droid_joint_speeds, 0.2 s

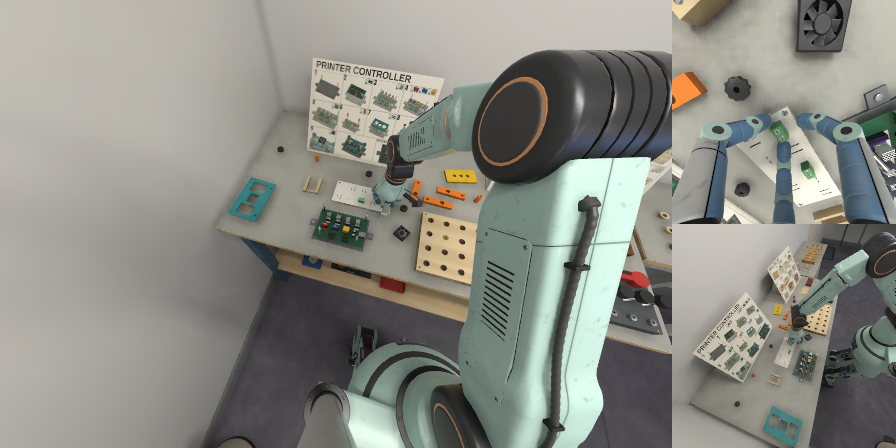R joints -21 36 102 -4 36 -96, 458 179 26, 0 0 -100, -50 87 0, 34, tips 0 -25 146, 22 13 147, -22 12 147. Torso joints 288. Base. Camera 32 227 669, 44 13 -89, 28 -96 0

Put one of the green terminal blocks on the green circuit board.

[0.00, 0.01, 0.00, 0.00, -0.01, 0.00, 0.76, 0.000, 0.000, 0.000, 0.000, 0.000, 0.000, 0.000, 0.000, 0.000, 0.000, 0.000, 0.000, 0.00]
